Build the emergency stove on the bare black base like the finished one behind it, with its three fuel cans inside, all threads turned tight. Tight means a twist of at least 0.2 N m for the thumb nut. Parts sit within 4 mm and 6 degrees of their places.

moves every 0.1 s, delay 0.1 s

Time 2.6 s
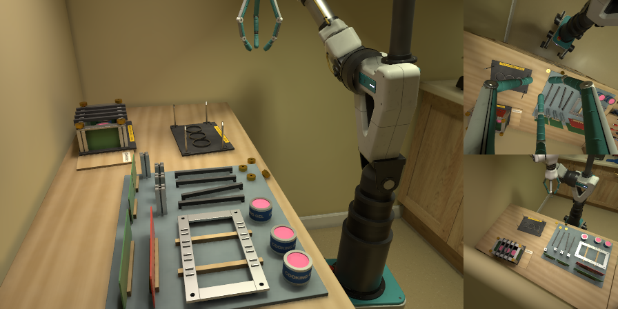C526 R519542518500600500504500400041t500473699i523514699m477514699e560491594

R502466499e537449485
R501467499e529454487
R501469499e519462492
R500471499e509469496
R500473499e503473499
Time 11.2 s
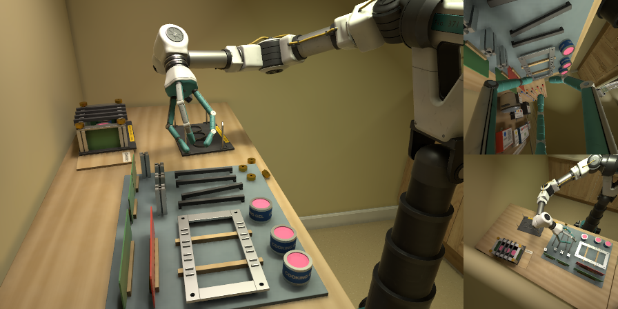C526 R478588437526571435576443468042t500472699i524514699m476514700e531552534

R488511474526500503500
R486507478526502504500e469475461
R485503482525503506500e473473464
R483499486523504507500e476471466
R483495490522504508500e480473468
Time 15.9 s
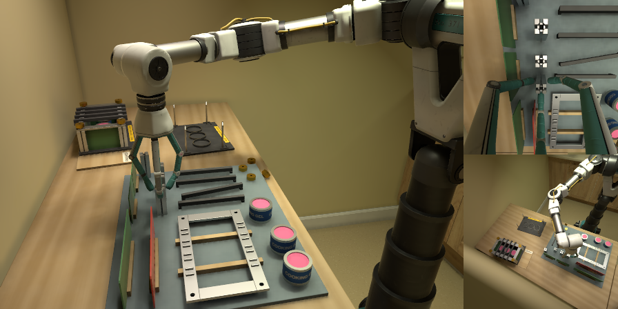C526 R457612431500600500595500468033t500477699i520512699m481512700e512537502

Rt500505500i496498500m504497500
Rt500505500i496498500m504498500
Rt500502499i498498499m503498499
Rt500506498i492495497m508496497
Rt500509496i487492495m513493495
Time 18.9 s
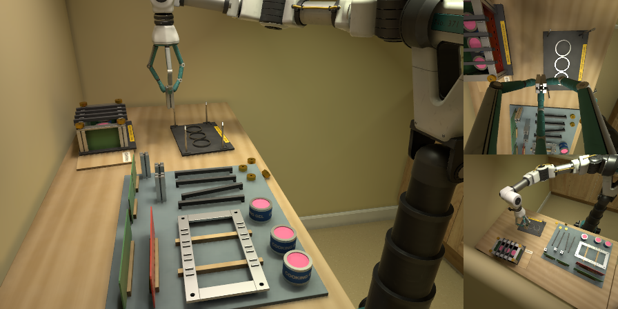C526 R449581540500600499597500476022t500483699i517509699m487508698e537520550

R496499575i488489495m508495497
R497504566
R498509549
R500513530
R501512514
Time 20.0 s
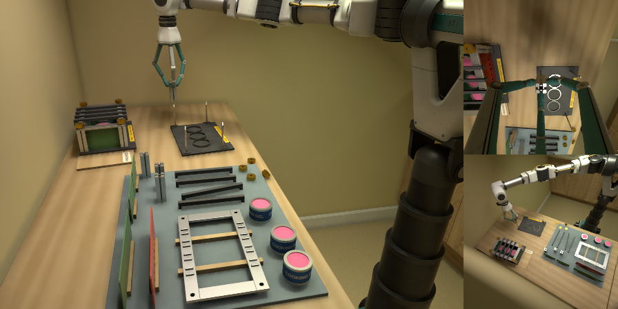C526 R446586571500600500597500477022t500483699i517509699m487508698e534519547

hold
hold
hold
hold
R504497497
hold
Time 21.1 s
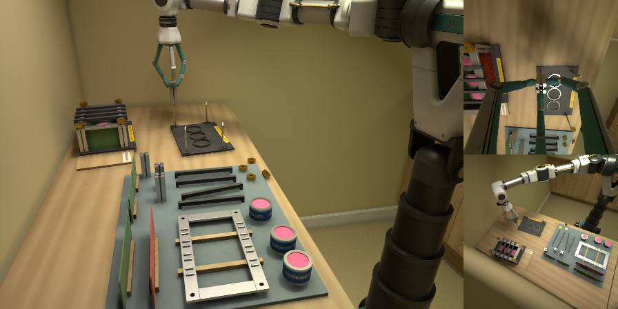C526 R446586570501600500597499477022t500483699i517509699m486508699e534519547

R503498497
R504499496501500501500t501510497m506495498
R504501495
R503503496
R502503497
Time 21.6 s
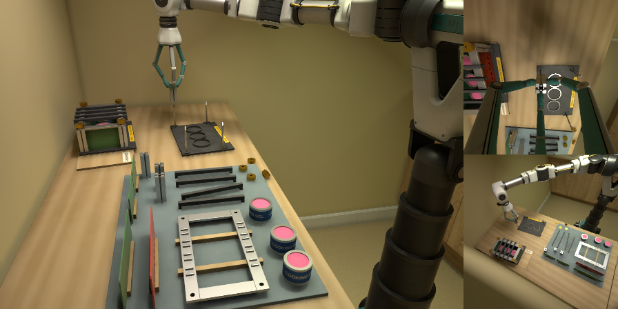C526 R446586570500600500597500477022t500483699i517509699m486508699e535519548

R502504497
R503504498
R503504498
R503504499
R502504498
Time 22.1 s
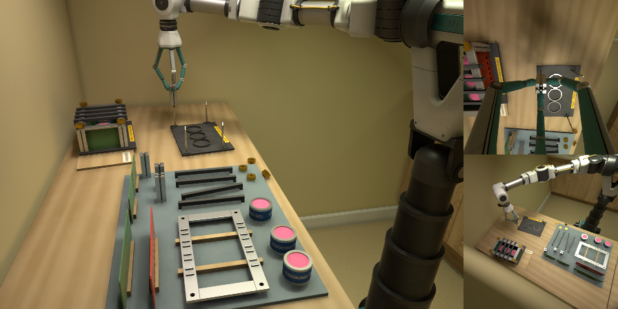C526 R446589569500600500597500477022t500483699i517509699m486508699e535520548

R502504498
R503505499
R503498499
hold
hold
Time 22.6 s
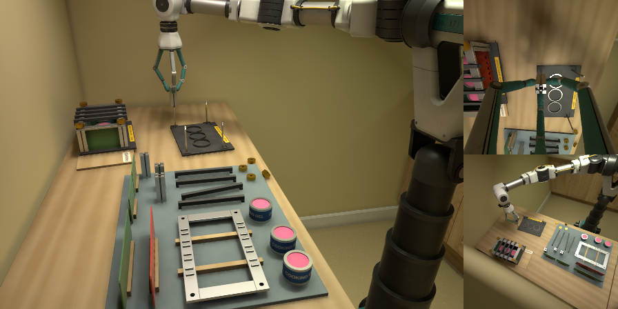C526 R447590569500600500597500477022t500482699i516509699m486507699e535521548

hold
hold
hold
R502493499t501510497i489488495m506496498
R502489499
R502486498
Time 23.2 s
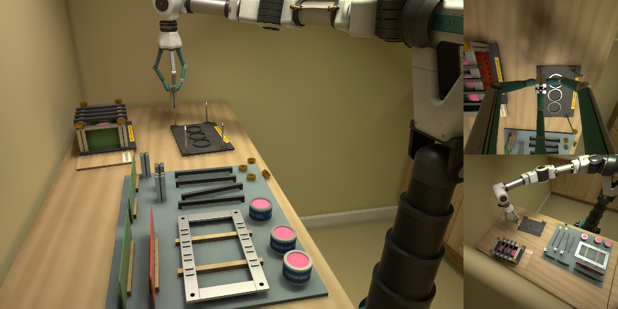C526 R446589570500600500597500477022t500482699i517509699m486507699e535520548

R503487498
R503490498
hold
hold
hold
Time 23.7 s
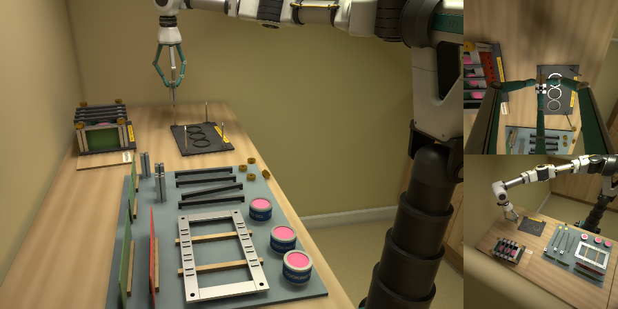C526 R446586569500600500597500477022t500482699i517509699m486507699e535519548

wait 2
R503499499500499501500
R503501499
R503503500
R503504499
R503504499500499500500
R503504498
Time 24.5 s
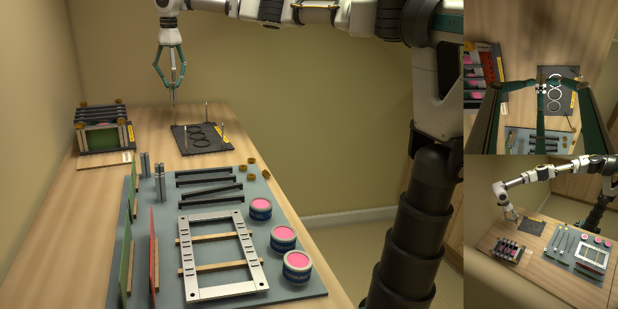C526 R446587570499600500598501478022t500482699i517509699m486507699e535520549

R503504499
R502505498
R502505499
R502504498
R503504499
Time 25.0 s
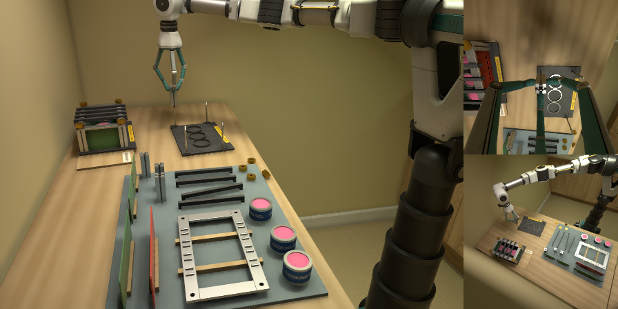C526 R446590570499600500598501479022t500482699i517509699m486507699e535521549

R503503498
hold
hold
hold
hold
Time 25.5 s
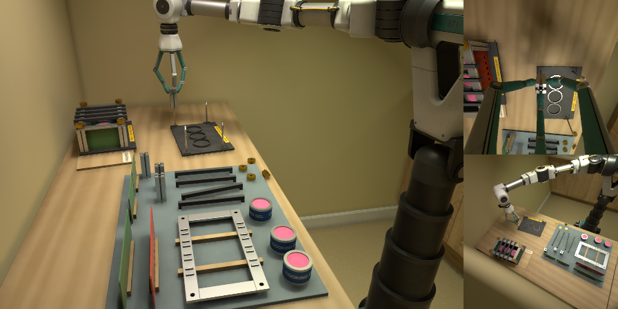C526 R446592570499600500598501479022t500482699i517509699m486507699e536522549

R502507499
R502518499
R502531499
R502539499
R502540499
R502536499
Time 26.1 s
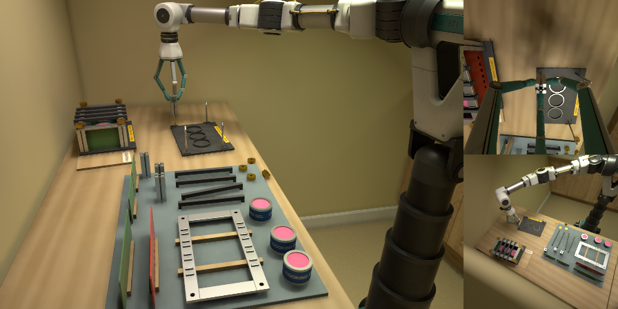C526 R446601570500600500598500479022t500482699i517509699m486507699e535525548

R502527499
R503518499t501508498i492491497m505497498
Rt500503499i497497499m502499499
R503502498t500499500i501500500m499500500
Rt500499500i501501500m499501500
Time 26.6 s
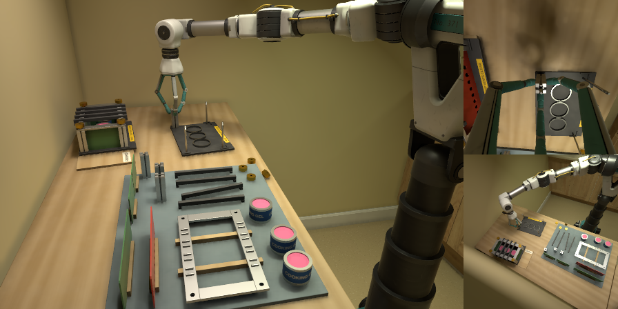C526 R446612570500600500598500479023t500482699i517510699m486508699e534530546

Rt500498500i501501500m498501500
Rt500498500i502501500m497501500
Rt500494500i505502500m493504500
Rt500494500i506503500m493505500
Rt500495500i503502500m494504500
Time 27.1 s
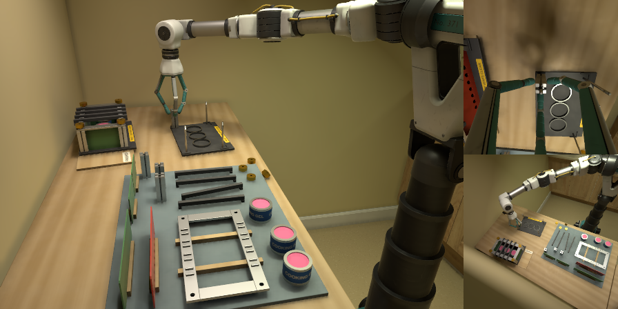C526 R446612570499600500598501479031t500478699i520511699m482510699e534530546

Ri501501500
hold
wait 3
R502498499
hold
hold
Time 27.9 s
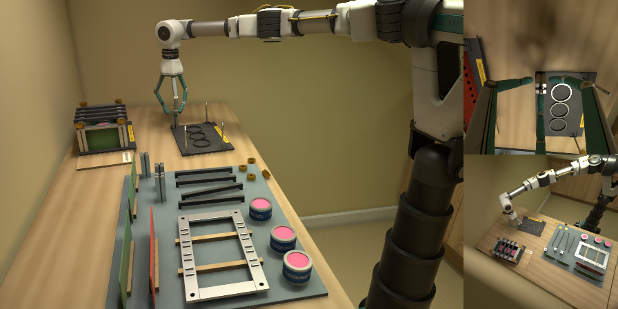C526 R446612570499600500598501479042t500473699i524514699m476514699e534530546

hold
R503488499
R503475498
R503458494
R502446487
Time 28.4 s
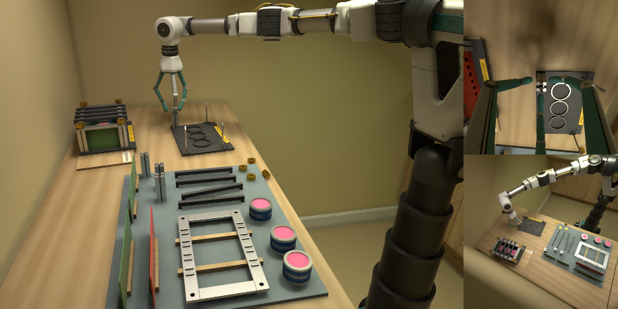C526 R446606570499600500598501479042t500473699i524514699m476514699e535528547

R500444471
R499449453
R498462435
R497475424
R496488417
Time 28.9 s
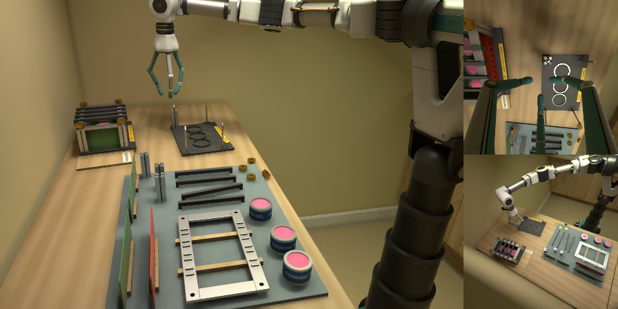C526 R445588551499600501598501479042t500473699i524514699m476514699e536522549

R495496414
R495503413
R496508414500499500500
R496511415
R496513415
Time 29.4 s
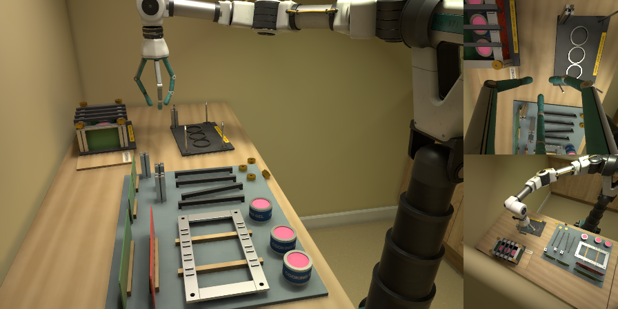C526 R442590515499600501598501480042t500473699i524514699m476514699e528525540

R495513415
R495514417499499500500
R496516424
R497519435
R499521455
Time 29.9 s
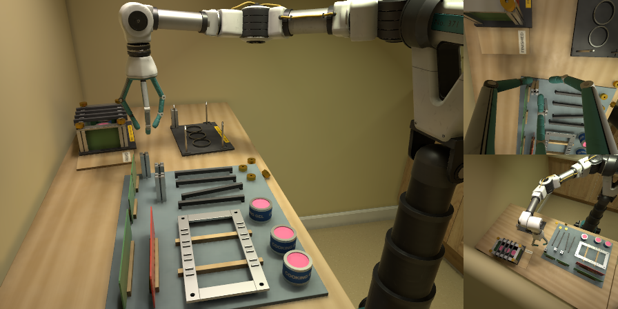C526 R439596485499600501598501481042t500473699i524514699m476514699e520528527

R500520474
R501514489
hold
R502501499500500500500
hold
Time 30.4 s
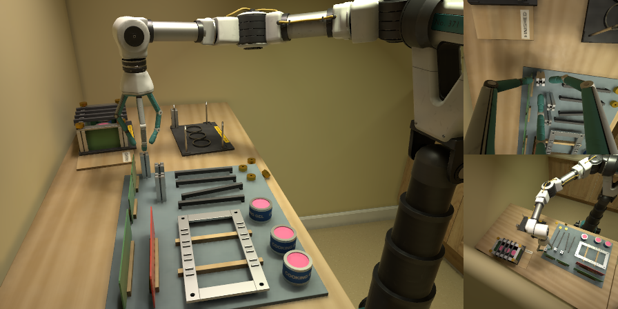C526 R439602476499600500598501481042t500473699i524514699m476514699e517532520

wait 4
R501498500
R501499500
hold
R501499500
hold
hold
hold
R501504499
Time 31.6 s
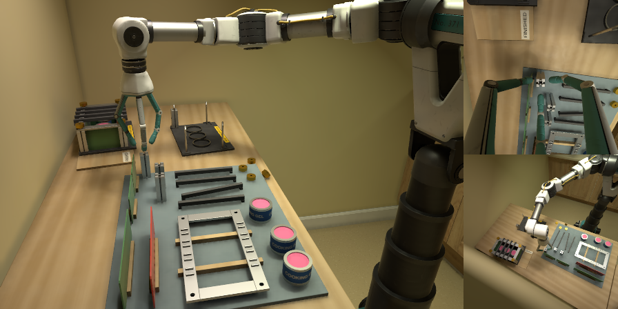C526 R438603476500600500598501481042t500473699i524514699m476514699e517532520

R501511500
R501519500
R501522500t500502500i498499500m502499500
R502520499t500504500i496498500m504498500
R502515499
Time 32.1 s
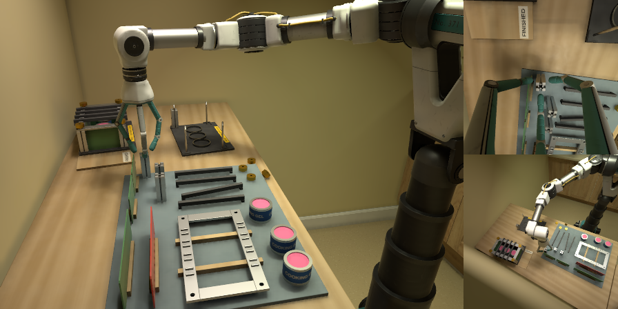C526 R438610476500600501598500481038t500475699i522513699m478513699e517535519

Rt500504500i496498500m504498500
Rt500504500i496498500m503498500
Rt500504500m503498500
Rt500504500i497498500m504498500
Rt500499500i496498500m499500500
Rt500501500i498499500m502499500
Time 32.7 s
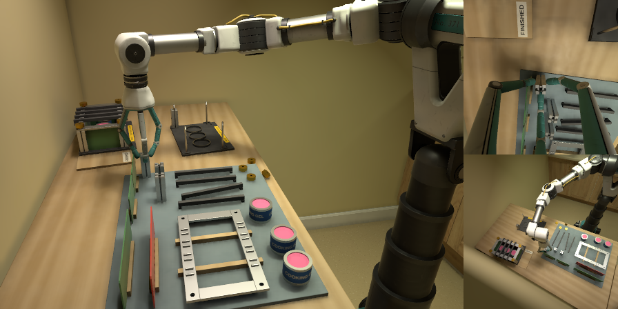C526 R438612476500600501598501481027t500480699i517510699m482510699e517536519

Rt500505499i494496498m507496498
Rt500509498i492495497m511494497
R501494500
R502485500t500508498i491494497
R504472505
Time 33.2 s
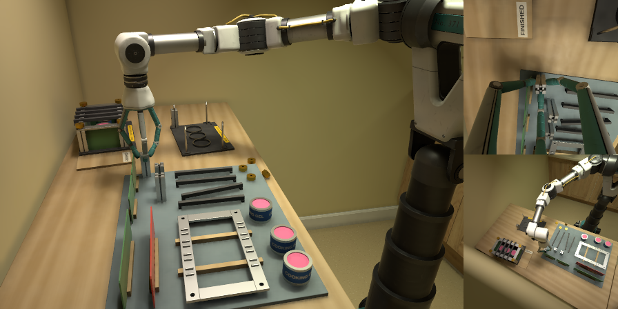C526 R438611477500600501598501481024t500481699i516510699m485509699e517535520

R508462515i490493496
R514459532500501500500t500509497i490492496m508494497
R520462551t500510497i488491496m510494497
R525469565t500511497i487491495m511493496
R528476573i487490495
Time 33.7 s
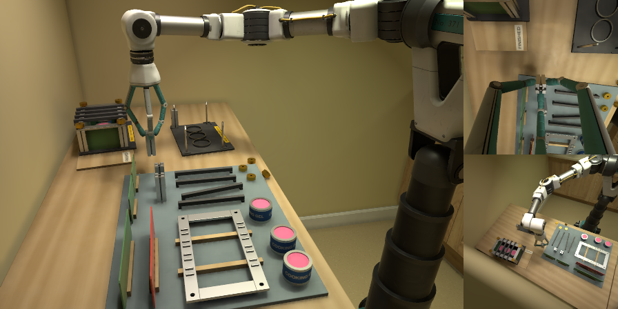C526 R443597491499600501598501480023t500482699i515510699m485509699e523529533

R529481575
R530483576
R530484576500501499500
R530483576
R529483576
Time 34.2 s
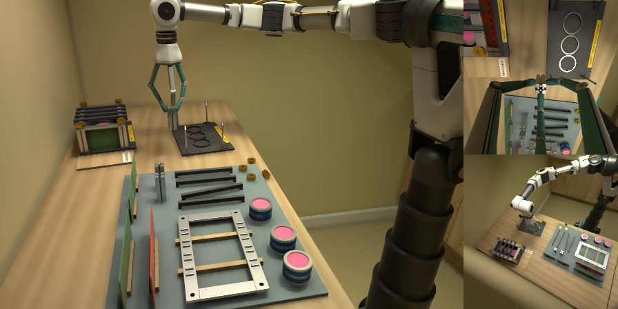C526 R455590523500600500598500479023t500482699i515510699m485509699e540525553

R529483576
R529484576i488489495
R530484576
R530484576500501500500
R530483575
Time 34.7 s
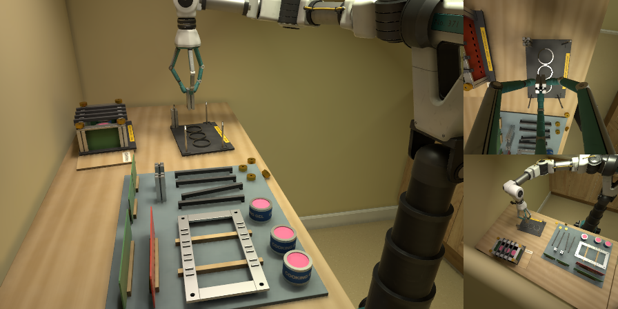C526 R466585552500600500598500479023t500482699i516509699m485509699e553522563

R527487570501501500500
R524493561
R518501545
R512509528
R507511513
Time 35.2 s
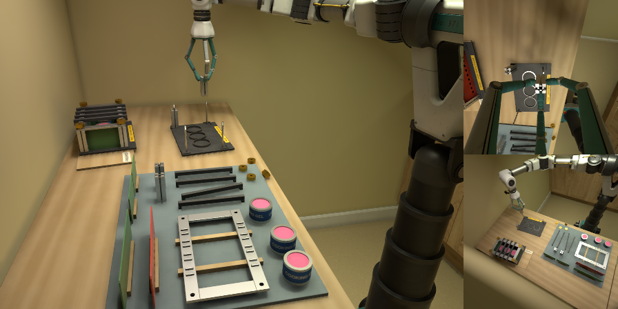C526 R476583579500600500598500478023t500482699i516509699m485509699e565518570

hold
R502502501
hold
Ri488488494
hold
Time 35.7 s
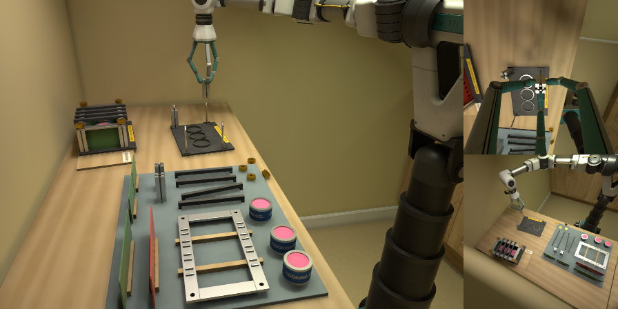C526 R476585581500600501598500478023t500482699i516509699m485509699e566518570

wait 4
R501498498
hold
hold
Ri488489495m509494496
hold
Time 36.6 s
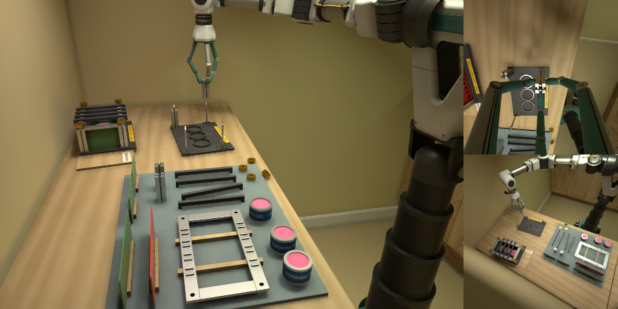C526 R476585580500600501598500478023t500481699i516509699m485508699e566518570

hold
R502498498500500501500
R503499496500501502500
R504501495501502503500t501511496m508494497
R504503496
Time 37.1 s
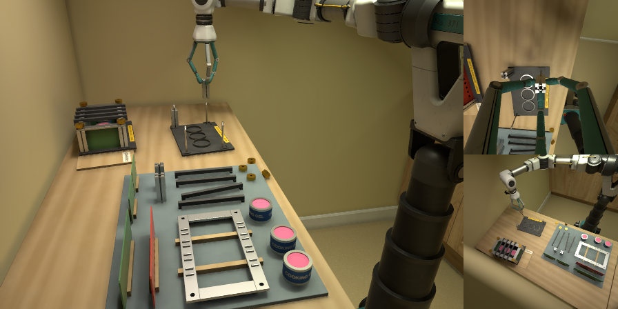C526 R476585580498600501597502477023t500481699i516509699m486508698e567518570

R503504497
R502504498
R501504499
R501504499
R502505499
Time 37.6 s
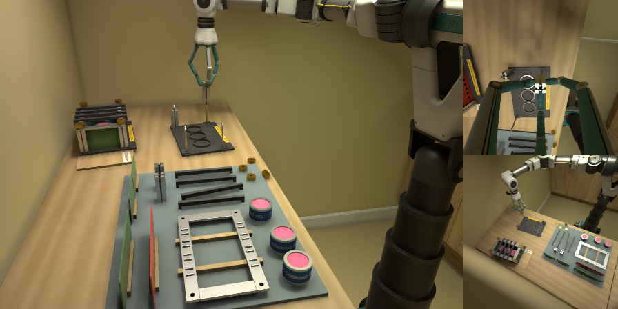C526 R476588579497600501597503476023t500481699i516508699m485508698e569518571

R502505499
R502505499t501511497i487489495m507494498
R501504499
R501503499
hold
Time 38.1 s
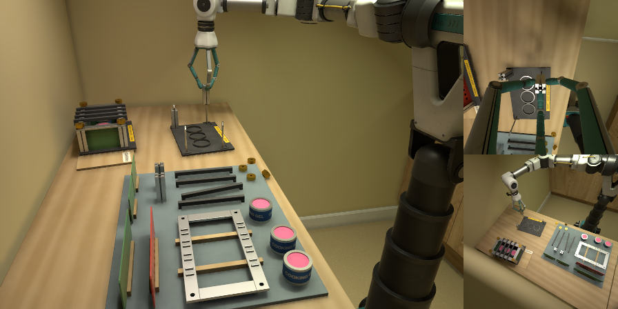C526 R476590580497600502597503476023t500481699i516509699m485508699e569518571

hold
hold
R502508498
R502518499
R502531499
R502540500t501511497i489489495m506496498
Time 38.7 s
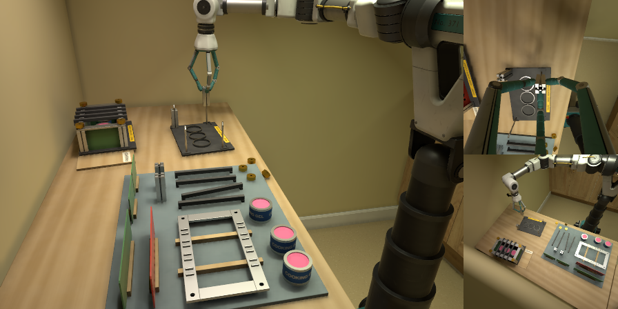C526 R476594579497600501597503476021t500481699i516509699m487506698e568519571

R501544500t501511497i489488495m503499499
R501537500
R502527501t501511497i491486496
R502519501t501508498i493490497m503499499
Rt500503499i498496499m501499499
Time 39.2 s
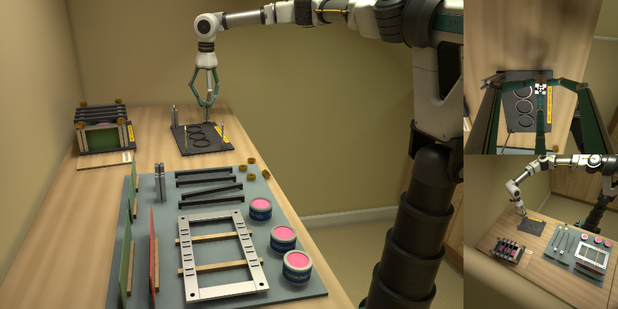C526 R477610579498600501597503476021t500482699i514510699m487507699e567521570

Rt500499500i501500500m499500500
R502500500t500498500i501500500
Rt500498500i502500500m499501500
Rt500498500i503500500m498501500
Rt500494500i506502500m494504500
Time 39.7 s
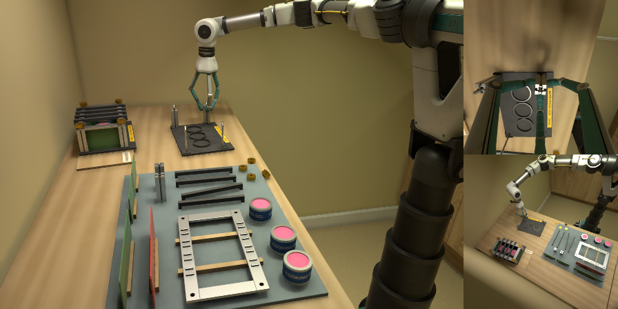C526 R477612580497600501597503476025t500480699i516512699m484507699e567521570

Rt500493500i507502500m492505500
hold
R501498499
Rm499502501
Rt500500501
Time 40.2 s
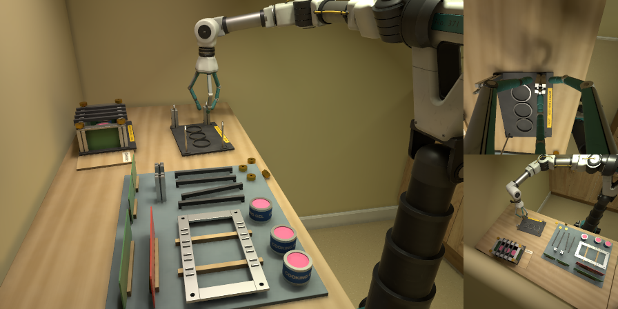C526 R477612580497600501597503476042t500472700i523514699m476514700e567521570

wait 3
Rt500504500i499499501m503498500
Rt500506500i497498501m505497500
Rt500506500m505497500
Rt500506500i495497500m505497500
Rt500506500i495497500m505497500
